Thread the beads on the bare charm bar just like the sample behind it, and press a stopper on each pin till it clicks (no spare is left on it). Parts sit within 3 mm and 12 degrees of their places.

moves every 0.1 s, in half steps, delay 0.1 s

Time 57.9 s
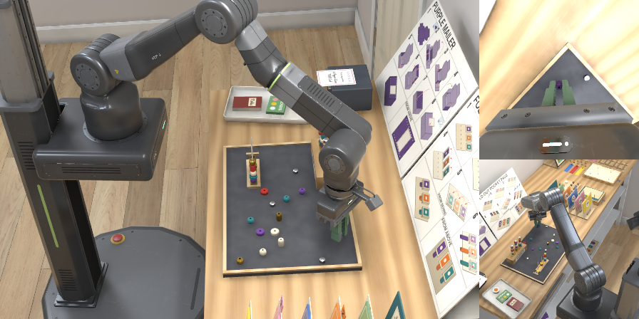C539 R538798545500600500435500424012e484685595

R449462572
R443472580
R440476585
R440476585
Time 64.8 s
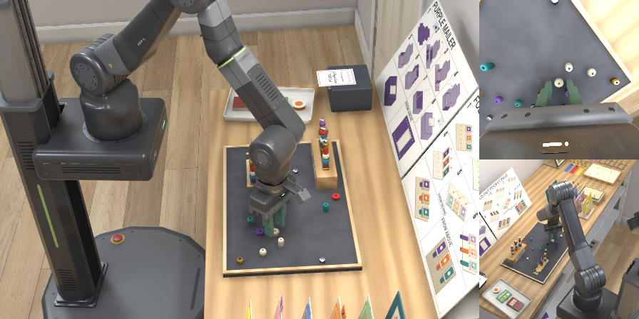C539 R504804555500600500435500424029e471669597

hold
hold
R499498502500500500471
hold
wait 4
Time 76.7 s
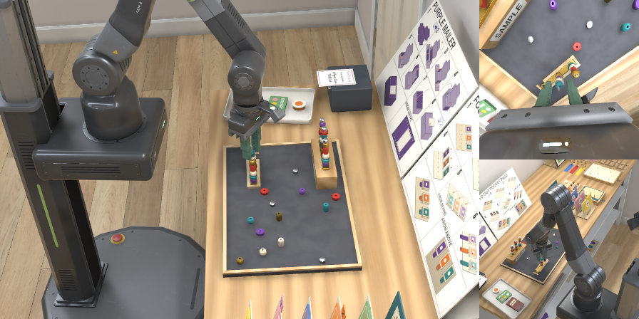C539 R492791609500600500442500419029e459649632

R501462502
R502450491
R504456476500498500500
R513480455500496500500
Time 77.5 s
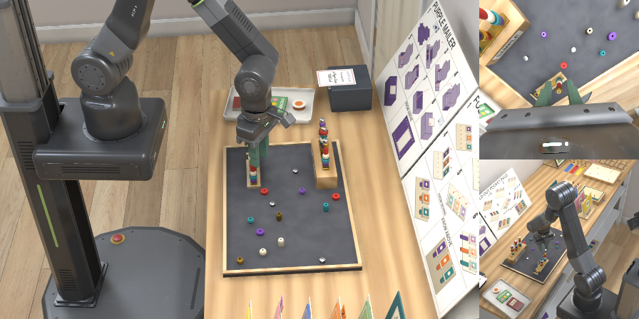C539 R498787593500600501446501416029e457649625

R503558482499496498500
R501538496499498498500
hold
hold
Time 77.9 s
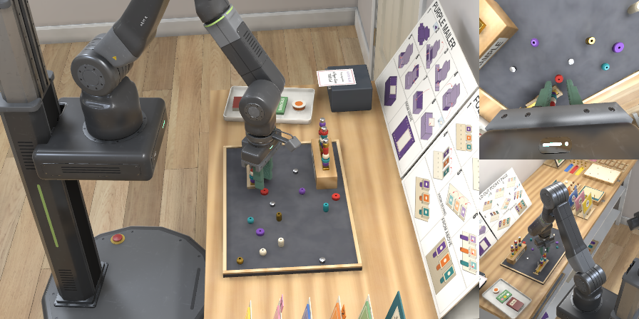C539 R499798590500600500449500414029e468657618

R498498501
hold
R498508501
R499526502
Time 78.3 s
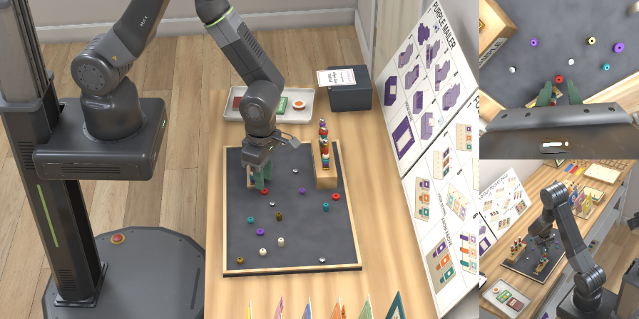C539 R499799590500600500449500414029e468657618

R499534502
R498528501
R498518501
hold
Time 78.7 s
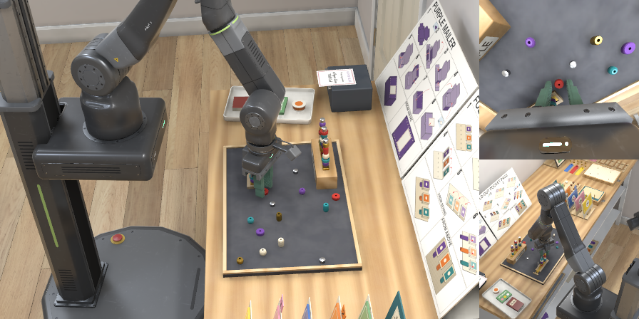C539 R499805590500600500449500414029e472661617

hold
hold
R498498501500498500471
hold
hold
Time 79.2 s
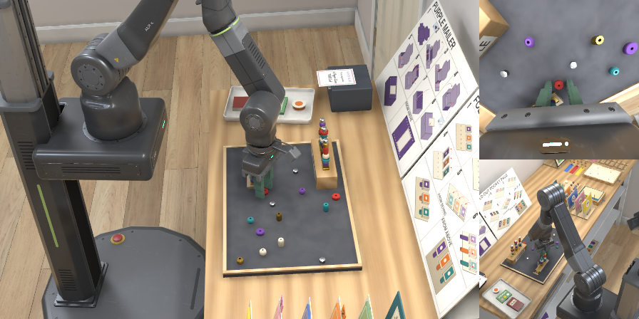C539 R499806590500600500449500414029e473662616

hold
hold
hold
R499486502
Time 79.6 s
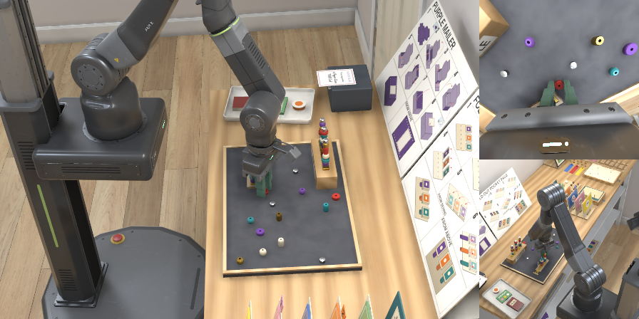C539 R499806590500600500449500414018e473662616

R499460502500496500500
R497434505500488500500
R496414507500480500500
R493408519500476500500
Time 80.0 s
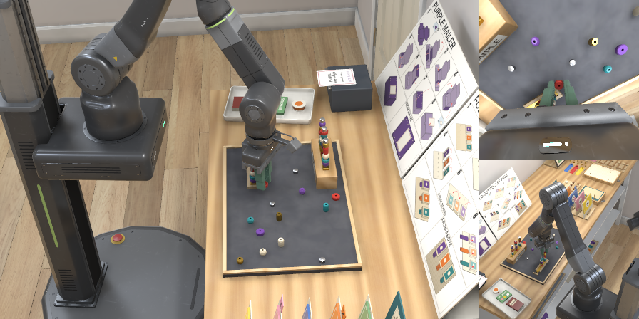C539 R499798590500600500453500412018e467657619

R489412534500476500500
R482432548500478500500
R478460564500478500500
R478480564500480500500
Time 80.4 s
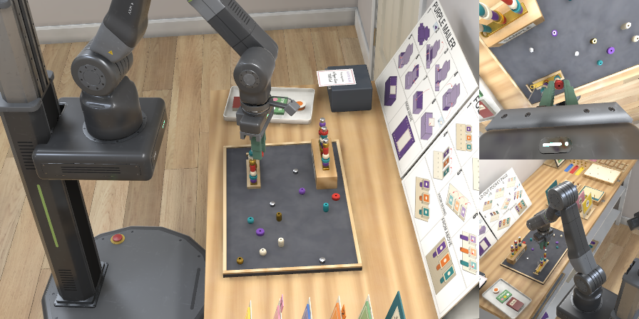C539 R496779597500600500469500405018e452646628

R482490555500484500500
R487496537500490500500
hold
hold
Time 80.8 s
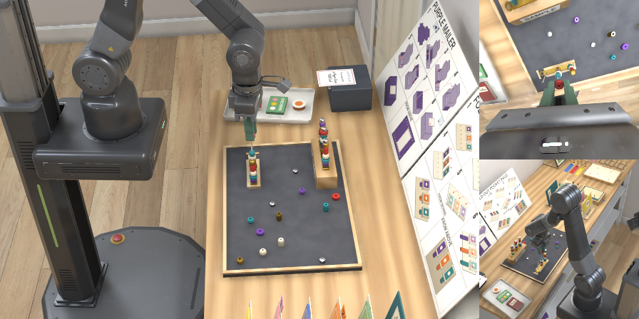C539 R492777608500600499481499402018e446642634

hold
R498498501
R498502501
R498520501
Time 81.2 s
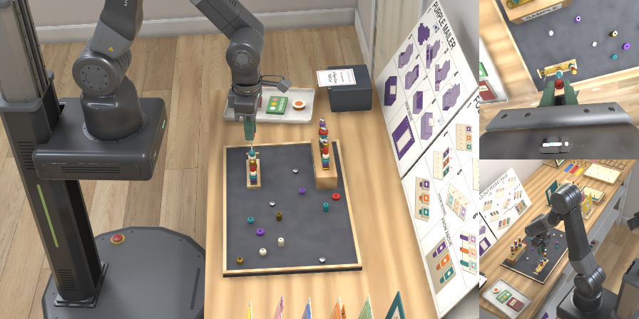C539 R492777609500600500481500402018e446642634

R500536500
R501536502
R499526502
R498524501
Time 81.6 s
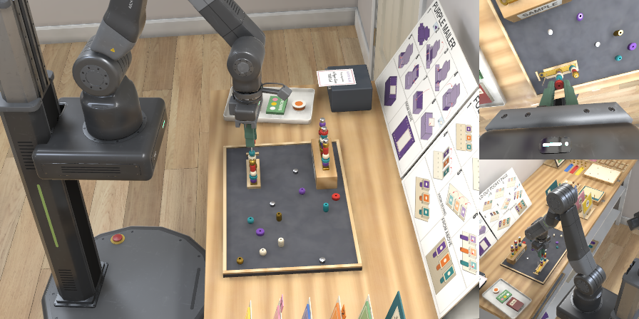C539 R493783609500600500481500402018e451645633

R498524499
R498516501
hold
hold
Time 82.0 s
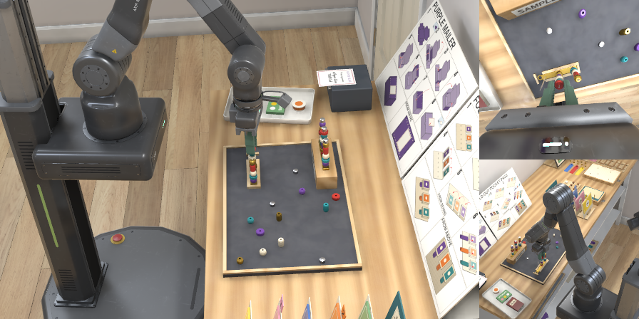C539 R493788609500600500481500402018e456647632

hold
R500498500500500500510
R500498500500500500509
hold
hold
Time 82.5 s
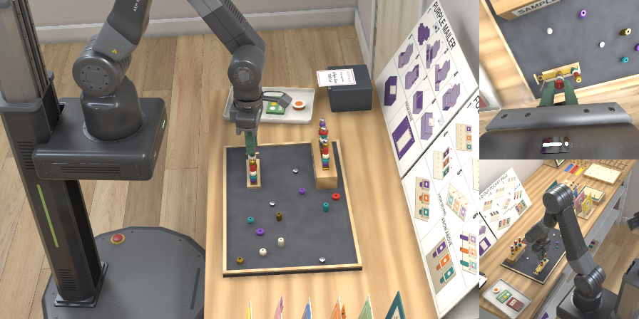C539 R493788609500600500481500402021e456647632

R498496501
R499476498500498500500
R505456495500494500500
R521462480500488500500
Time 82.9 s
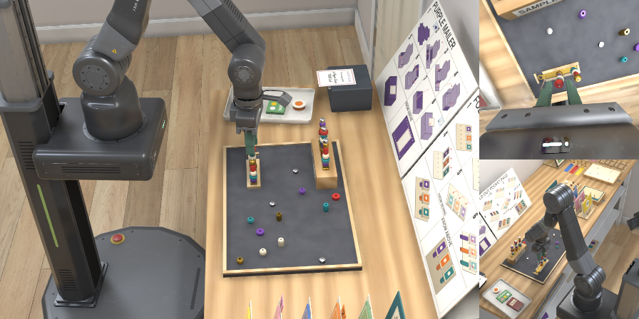C539 R493785609500600500482500402027e454646633

R539480462500484500500
R558504447500480500500
R568524438500476500500
R573536434500474500500
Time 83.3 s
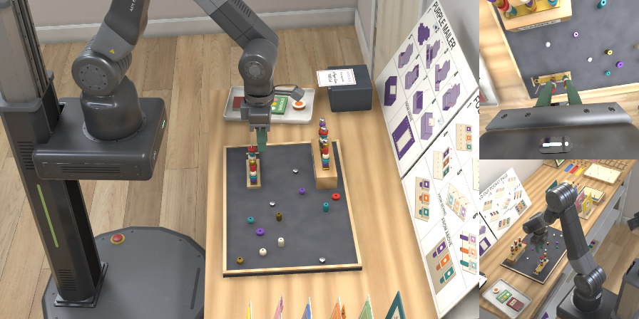C539 R501781601500600500494500400027e455647629

R572538437500474500500
R570538437499476498500
R570538437499476498500
R568536438499476498500
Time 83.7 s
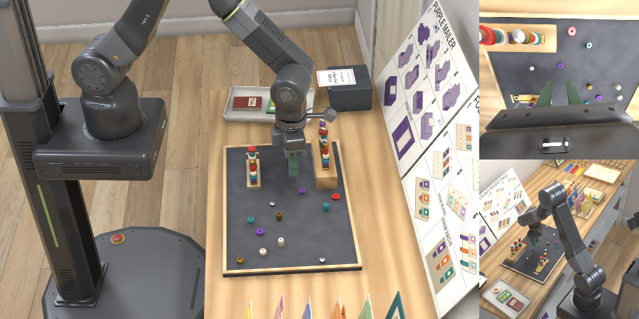C539 R518789587500600501513501401027e470659620

R563534441498476501500
R550526455498482501500
R535518470499488498500
R517508485
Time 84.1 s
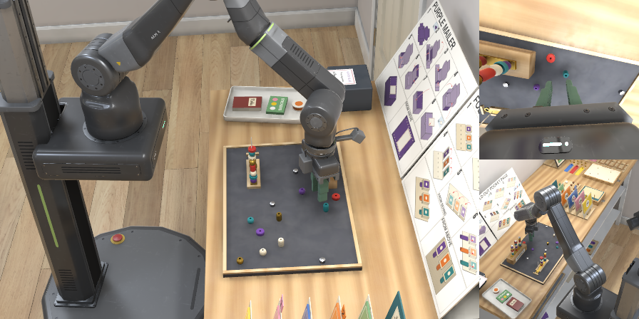C539 R532797574499600500530501405027e481671612

R503502497499498498500
hold
hold
hold
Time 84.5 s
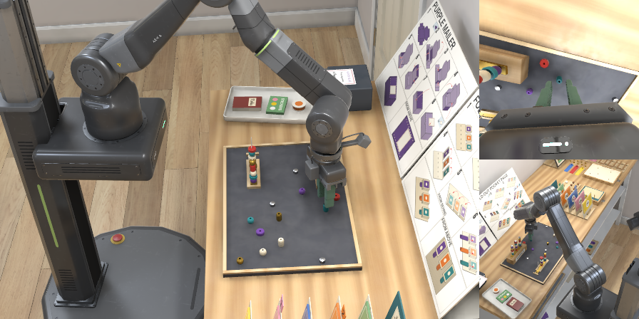C539 R534798572500600500533500406027e482673610

hold
R500512500
R500528500
R498528501
R499520502
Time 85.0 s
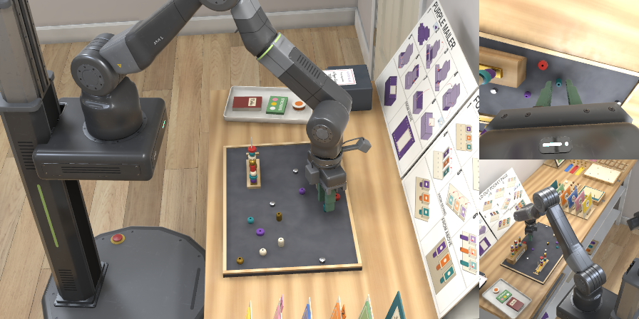C539 R534803572500600500533500406027e484675610

R499510502
hold
hold
R498498501500500500473
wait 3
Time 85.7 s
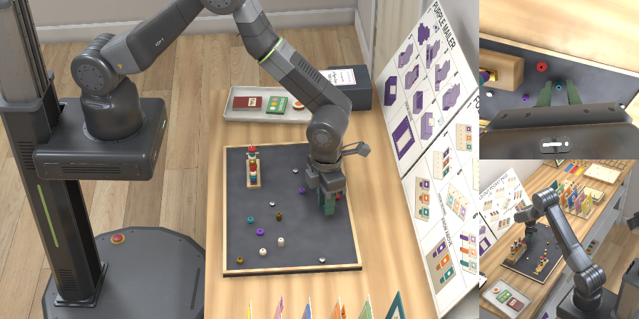C539 R534805572500600500533500406027e485677609

hold
hold
R499494502
R495472505500498500500
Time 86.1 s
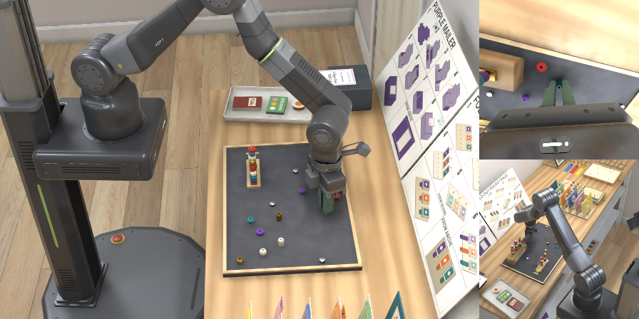C539 R534805572500600500533500406012e485677609

R491450511500494500500
R470444533500488500500
R449450557500484500500
R435458574498482501500
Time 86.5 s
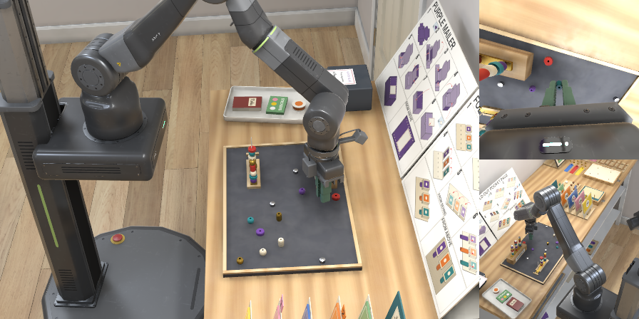C539 R531796575500600500538500407012e480670613

R431466579500480500500
R429470582500480500500
R429472580501480502500
R429472580501480502500
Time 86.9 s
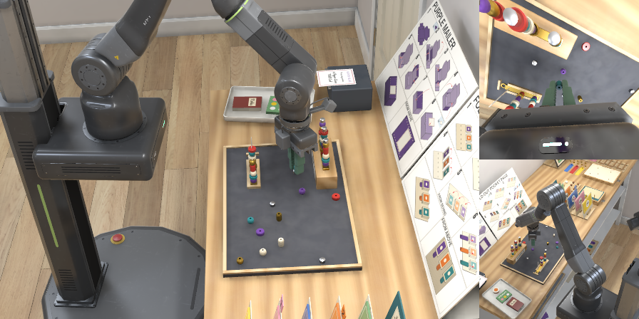C539 R516788592501600500551499414012e468656623

R429472580501480502500
R431472579502480499500
R435472574502482499500
R447478558500486500500
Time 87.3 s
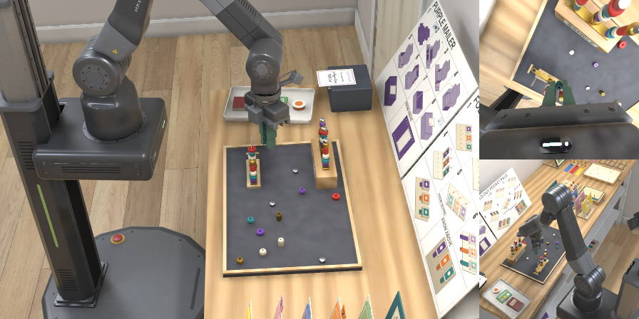C539 R501782609500600500563500423012e455647634

R462484542501490502500
R481492522501494502500
hold
R498500501
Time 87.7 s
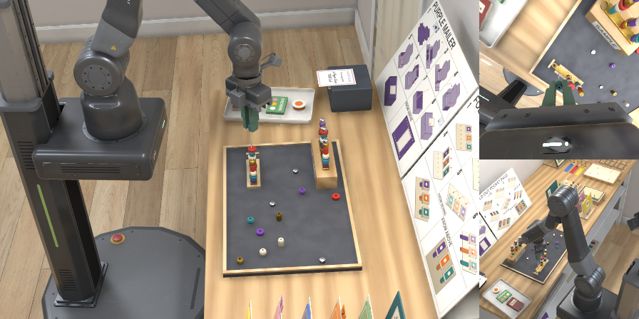C539 R492779619500600500570500428012e447642639

hold
R498502501
R500514500
R500526500
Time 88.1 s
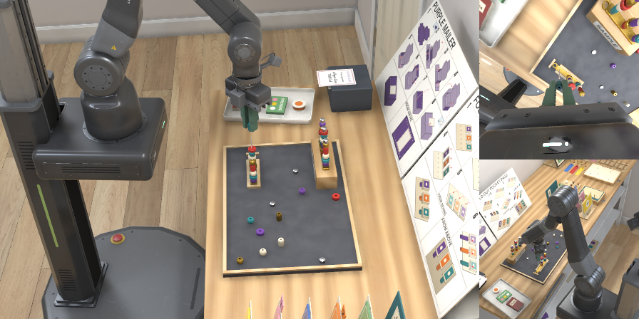C539 R492779619500600500570500428012e447642639

R498528499
R498526499
R498538501
R498554501
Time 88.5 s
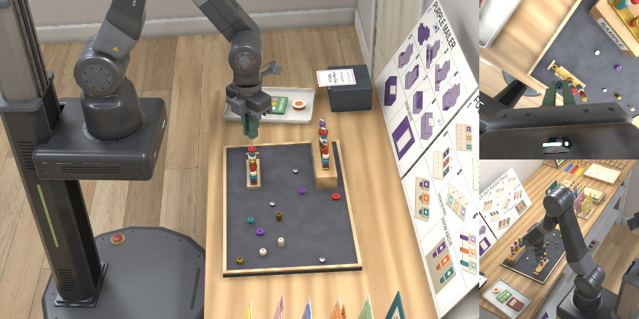C539 R492785619499600500570500428012e453645638

R500562500
R500562500
R498550501
R498534501
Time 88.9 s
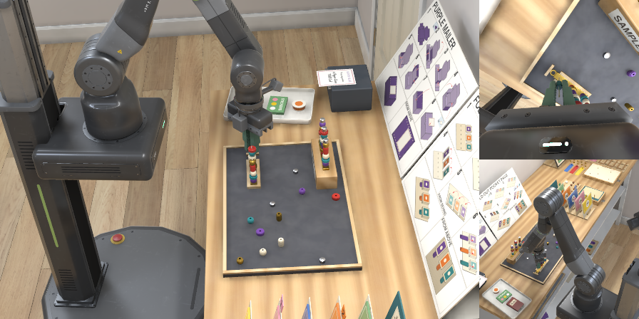C539 R492798619499600500570500428012e466653637

R498516501
R498504501
hold
hold
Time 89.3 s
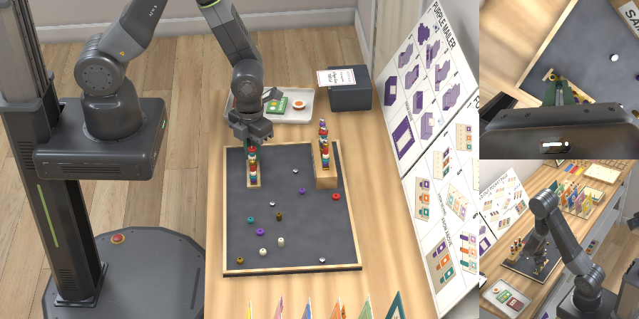C539 R492803619500600500570500428012e471656637

R498498501500500500513
hold
hold
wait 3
R498484501
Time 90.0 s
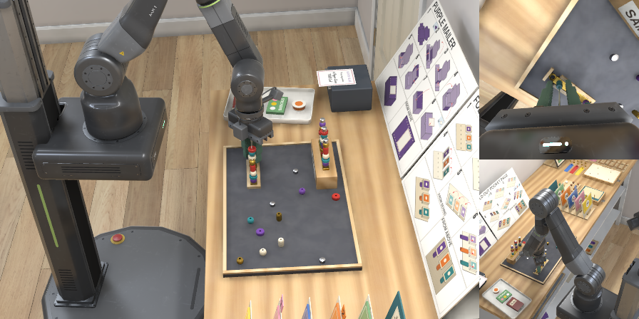C539 R492803619500600500570500428025e471656637

R498456501
R498428501
R498408501
R499412488
